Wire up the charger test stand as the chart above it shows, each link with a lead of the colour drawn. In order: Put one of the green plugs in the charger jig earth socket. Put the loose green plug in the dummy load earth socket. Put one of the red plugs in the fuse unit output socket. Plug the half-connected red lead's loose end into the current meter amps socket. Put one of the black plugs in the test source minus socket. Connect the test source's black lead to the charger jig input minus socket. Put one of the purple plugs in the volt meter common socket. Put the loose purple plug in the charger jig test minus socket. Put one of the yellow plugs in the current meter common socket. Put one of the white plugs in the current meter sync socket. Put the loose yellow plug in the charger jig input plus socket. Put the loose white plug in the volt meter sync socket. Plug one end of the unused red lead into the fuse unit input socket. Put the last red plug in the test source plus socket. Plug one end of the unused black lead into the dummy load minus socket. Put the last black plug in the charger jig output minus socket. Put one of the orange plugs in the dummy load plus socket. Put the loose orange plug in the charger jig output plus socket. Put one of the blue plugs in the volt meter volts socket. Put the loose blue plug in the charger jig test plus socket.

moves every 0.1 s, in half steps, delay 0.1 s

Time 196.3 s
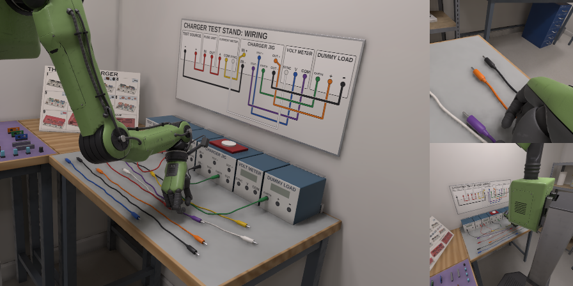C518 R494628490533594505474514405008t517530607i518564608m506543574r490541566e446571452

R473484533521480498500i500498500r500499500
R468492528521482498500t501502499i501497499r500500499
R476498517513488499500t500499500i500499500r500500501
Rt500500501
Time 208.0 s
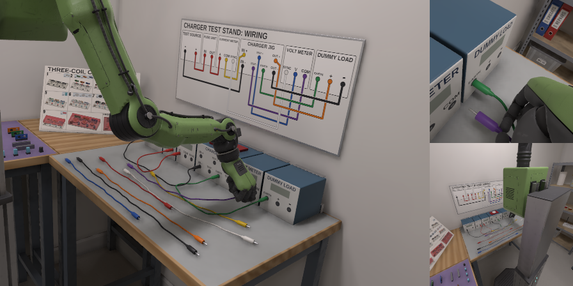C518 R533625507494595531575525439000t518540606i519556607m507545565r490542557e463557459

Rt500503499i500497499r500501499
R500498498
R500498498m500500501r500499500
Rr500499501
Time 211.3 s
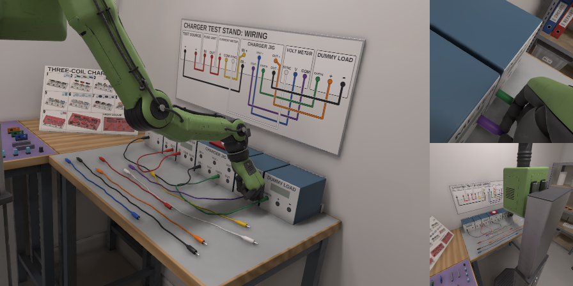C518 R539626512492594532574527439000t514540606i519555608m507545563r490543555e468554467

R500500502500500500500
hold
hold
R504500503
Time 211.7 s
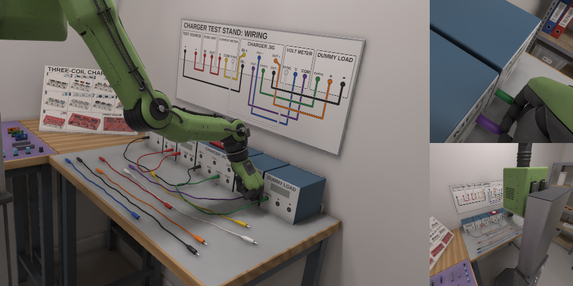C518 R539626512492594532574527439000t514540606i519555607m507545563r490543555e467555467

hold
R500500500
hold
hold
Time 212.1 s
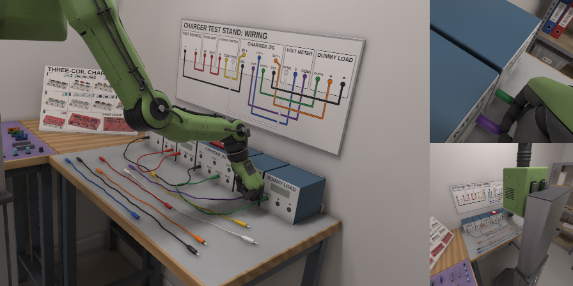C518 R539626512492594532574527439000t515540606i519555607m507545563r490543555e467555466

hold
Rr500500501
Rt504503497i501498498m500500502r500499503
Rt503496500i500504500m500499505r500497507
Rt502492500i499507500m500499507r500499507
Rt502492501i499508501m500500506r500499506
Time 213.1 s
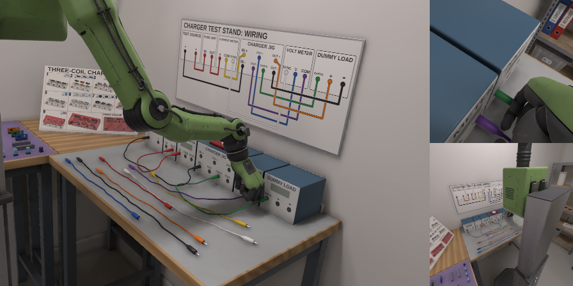C518 R539625512492594532575527439006t518532606i518561607m507543573r490540566e467555466

R496478489498500500500i499505502
R492452480495500495500
R483428474496498491500i500499500
R476416470497490485500i500497499
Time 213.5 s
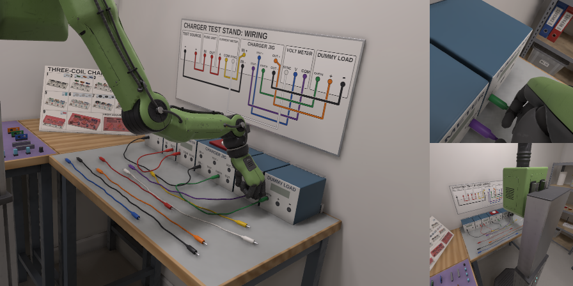C518 R538619509495595530575523438008t517531606i517566609m507543574r490540566e465555459

R473412472499476477500
R476416477499466473500
R477430481499464475500i500499500
R479448485498468481500
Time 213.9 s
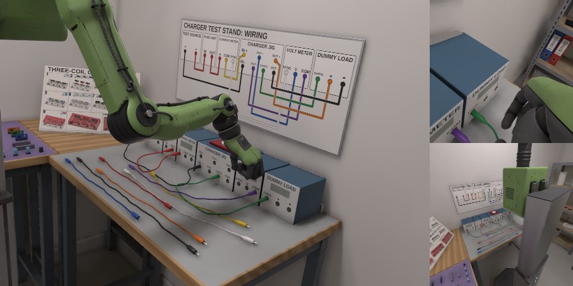C518 R534601503505596529587509452007t517531606i518563608m507543574r490540566e462554440

R485474493498482489500
hold
R500500502
hold
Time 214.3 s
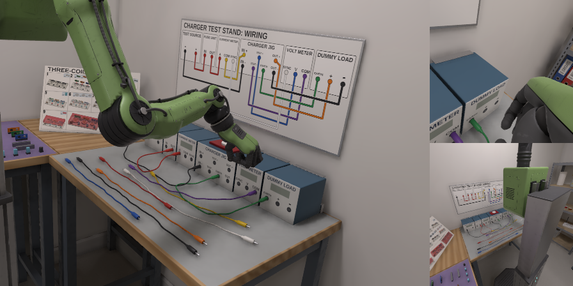C518 R531596501509595529593503462007t517531606i518563608m507543574r490540566e462552435

B500500502
B498500507
B495500517
B491500529
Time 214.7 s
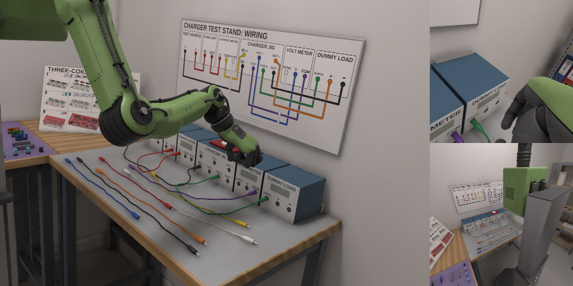C518 R531596503508595529593503463007t517531606i518563608m507543574r490540566e462552436

R498500502 B487500540
B484499549
R498498502500498500500 B482499557
B480499565
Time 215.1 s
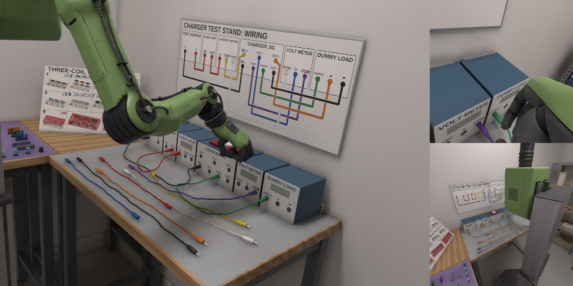C518 R523596516505595530597503475007t517531606i518563608m507543574r490540566e463552443

B477499571
R500500502 B475498578
B474498582
B474498584
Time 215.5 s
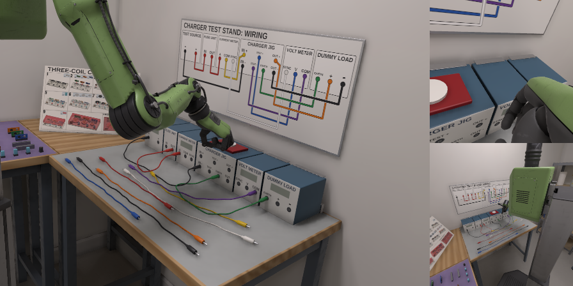C518 R506596538498595530600503496007t517531606i518563608m507543574r490540566e463552453

B473498583
B473498583
B474498581
B476498578
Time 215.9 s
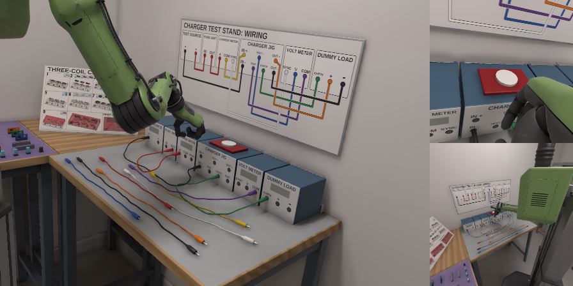C518 R483596556491595528598503520007t517531606i518563608m507543574r490540566e460552464

B477498573
B479498566
B481499558
R502500498 B484499549
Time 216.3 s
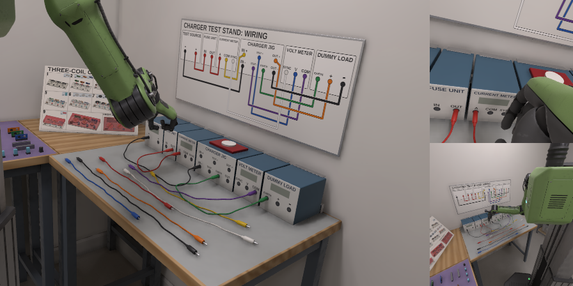C518 R459596568486595526592503539007t517531606i518563608m507543574r490540566e456552472

B487499540
B491499531
B494499519
R500500500
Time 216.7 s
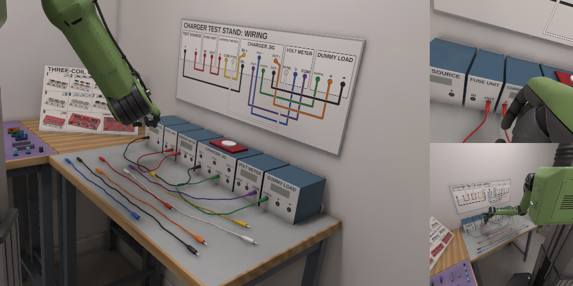C518 R446596571483595525587503549007t517531606i518563608m507543574r490540566e454552476

R502500498500502500500
hold
hold
hold
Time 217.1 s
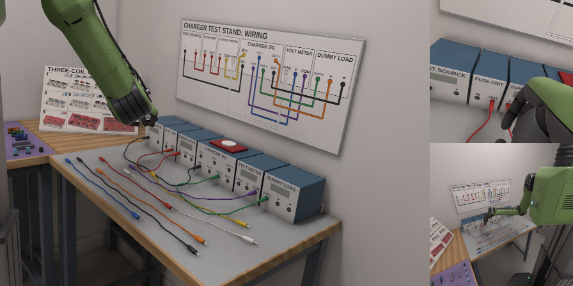C518 R446596571483595524587503549007t517531606i518563608m507543574r490540566e454552476

B500500500
R500508500e500508500
R500524500e500524500
R500540500e500540500
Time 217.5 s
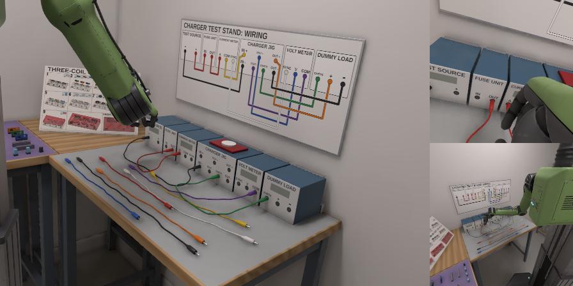C518 R446598571483595525587503549007t517531606i518563608m507543574r490540566e454554476

R498552500e498548500
R498558500e496550499
R498556500e498550500
R500550500e500548500
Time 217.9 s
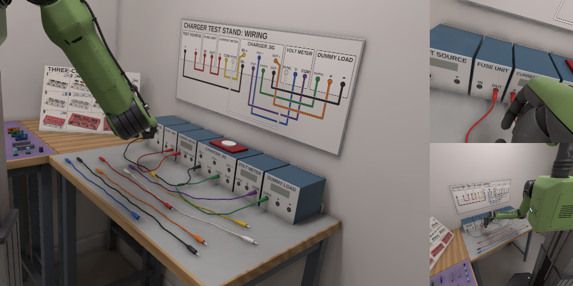C518 R446609571483595524587504549007t517531606i518563608m507543574r490540566e454564475

R500546500e500546500
R500546500e500546500
R498538500e502546500
R498524500e502534502
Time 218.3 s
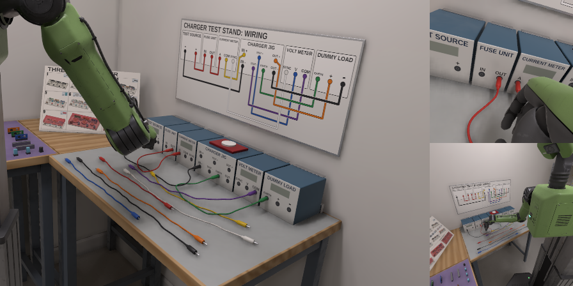C518 R446619571483595524587503549007t517531606i518563608m507543574r490540566e454574475

hold
hold
hold
hold
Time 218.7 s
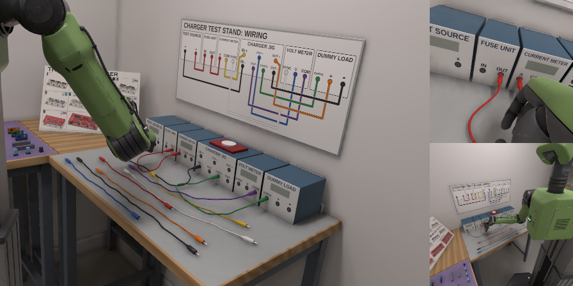C518 R446620571483595525587503549007t517531606i518563608m507543574r490540566e454576476

hold
R499502484501490496500
R499504467500480492500
R497512456500476492500
R497520456499476494500
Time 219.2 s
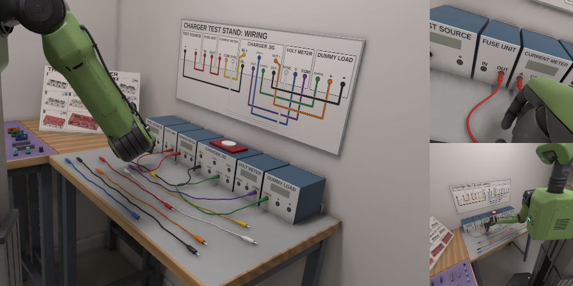C518 R446620567485596523583500556007t517531606i518563608m507543574r490540566e458574470

R502524460497482495500
R505520466495490495500
R504514480495496497500
hold
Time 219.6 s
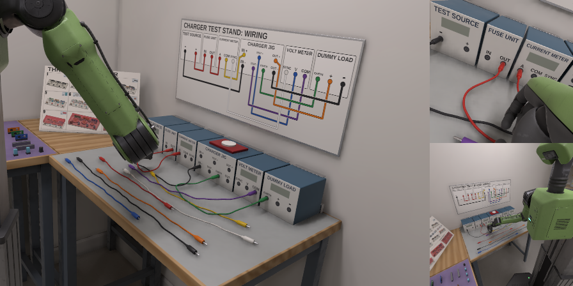C518 R447624559486597519576498565007t517531606i518563608m507543574r490540566e461572464

hold
hold
R492508511500500502500t500497500i500503500
R483518521499496504500
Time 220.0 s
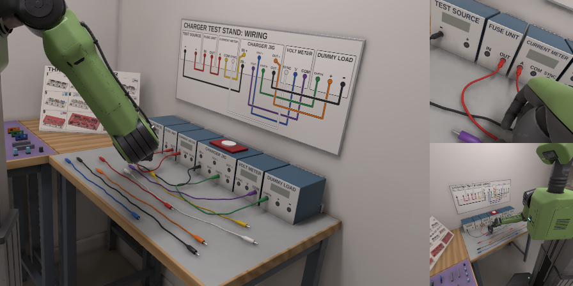C518 R447625559486597518576499565007t517531606i518563608m507543574r490540566e460573464

R475526530501496506500
R473528531501494506500
R476528526
R482526519499496504500
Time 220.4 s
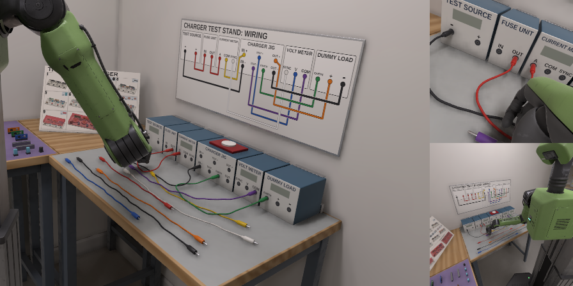C518 R441630565482597518574502567011t517529606i518565608m507543574r490540566e453578468

R489522512
R495518505500498502500
R498510502
hold
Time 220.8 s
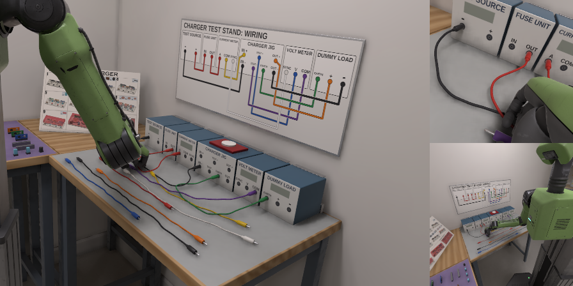C518 R439634567480596517573503569011t517529606i518565608m507543574r490540566e450579469

hold
hold
Rt500502500i500497500
Rt500505500i500495500
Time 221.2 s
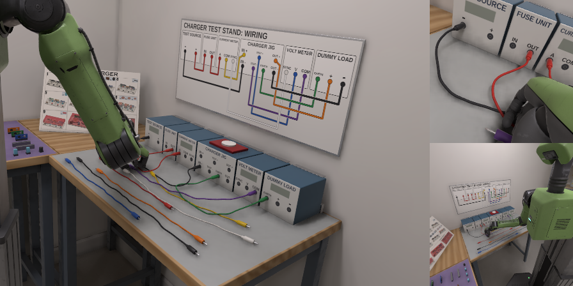C518 R439634567480596517573503569011t517529606i518566608m507543574r490540566e450579469

hold
Ri500495500
Ri501495500
Rt500501500i501495500
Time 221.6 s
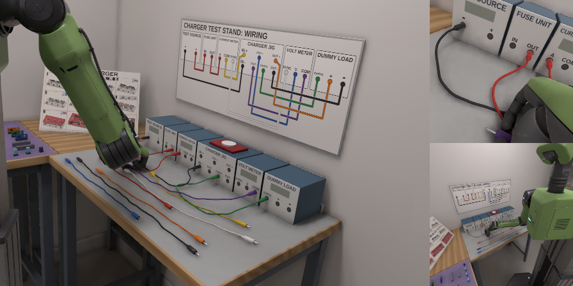C518 R439634567480596517573503569004t517533606i518560608m507543574r490540566e450579469

Rt500502500i501495500
Rt501500500i500499500
Rt500502498i500497498r500500499
R500502500t501506497i501494496m500500497r500500497
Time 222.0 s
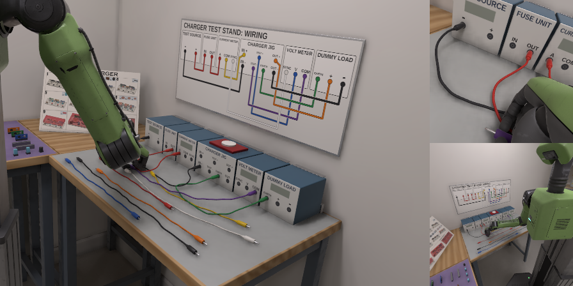C518 R439634567480596517573503569002t518534607i519557608m507543574r490540566e450579469

Rt501508496i502492496
R509494508504502501500m500500497r500500497
R520486521508504500500m500500497r500500497
R536488534511504498500i500492496m500500497
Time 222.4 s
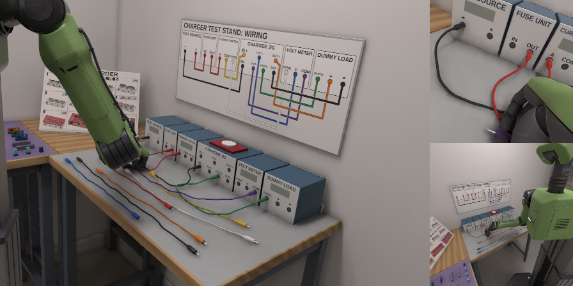C518 R441634568480596519573502568000t518535606i520556608m507544570r490540563e451579470

R545496540513504499500t500507497m500500497r500500497
R540506535512504500500m500500497r500500497
R532512525510502502500
R520512512t501508497m500500497r500501498
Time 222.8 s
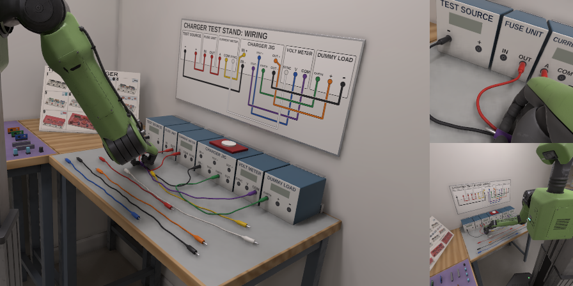C518 R448634575480594527575497566000t518535606i519555608m507544566r490540559e453577474

hold
hold
Rm500501498r500501499
hold
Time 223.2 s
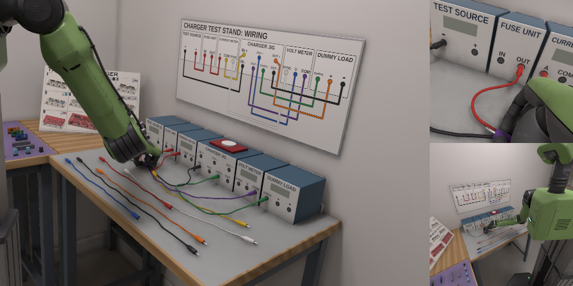C518 R450634576480594529575496566000t519534606i519555607m507544564r490541557e454577474

R502502502500500500500
Rt500509496r500501499
hold
R500504500
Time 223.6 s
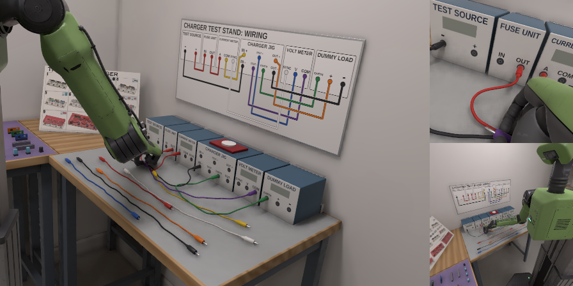C518 R450634577480594529575496566001t519534606i519555608m507545563r490543556e454577474

hold
R500500500500500500500
hold
hold
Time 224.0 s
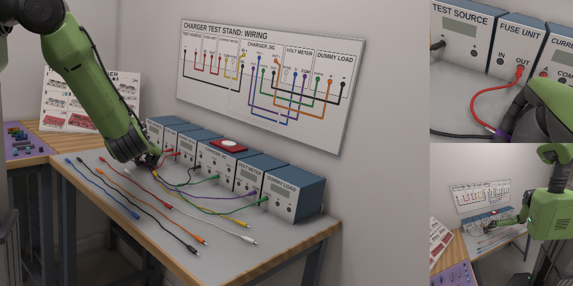C518 R450634577480594529575496566000t518535606i519555608m507545563r490543556e454576474

hold
R500500500
hold
hold
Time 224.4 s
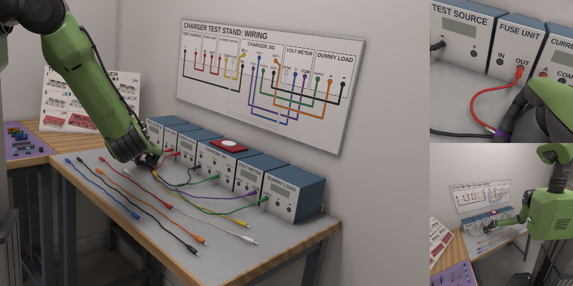C518 R450633577480594529575496566000t518535606i519555608m507545563r490543556e454576474

hold
hold
Rt500508497m500500501
Rt500503498i501499498m500499504r500499504
Rt499498501i499505500m499499509r500497507
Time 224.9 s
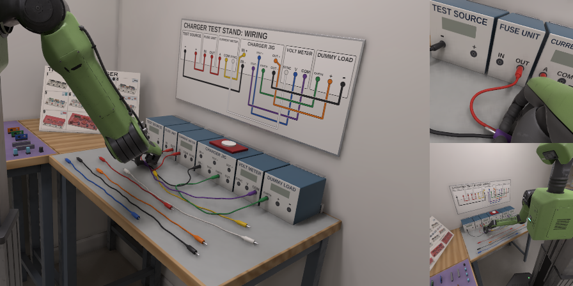C518 R450633577480594529575496566000t518535606i519555608m507545563r490543556e454576474

Rt499495502i499508500m499500508r500499506
Rt499495502i499508500m500500506r500499506
Rt499496500i499505500m500499503r500500504
Rt500499499i500501500m500500502
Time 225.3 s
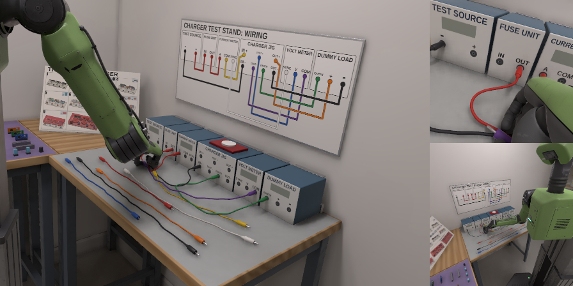C518 R450634577480594529575496566009t517530608i518564608m506544572r490541564e454576474

Rt500501499m500500502
R504492493
R515478477501502496500
R528470463
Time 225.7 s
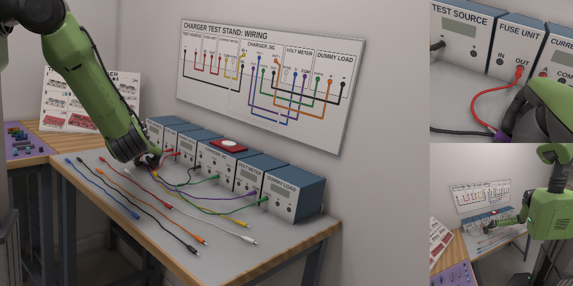C518 R451633576480594529575495566009t517530607i518564608m506543574r490541566e456575472

R534474456503502496500
R528486463
R514494480
hold
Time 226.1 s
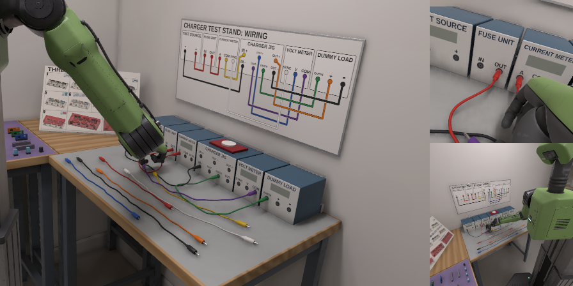C518 R457628568483594531576493565008t517530607i518564608m506543574r490541566e465569466

R498500502
hold
hold
R513486488496512499500t500501500i500498500
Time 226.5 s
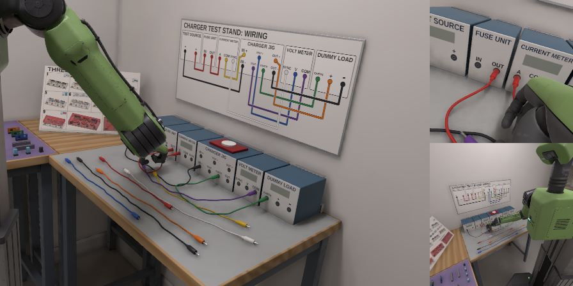C518 R457628568483594531576493565008t517530607i518564608m506543574r490541566e465569467

R521470476492524498500t500502499i500498499m500500499
R527460469493532496500t500501500i500498500m500501500
R523462468493530496500t500502499i500498499m500500499
R514474480496520497500t500499500i500500501m500500501
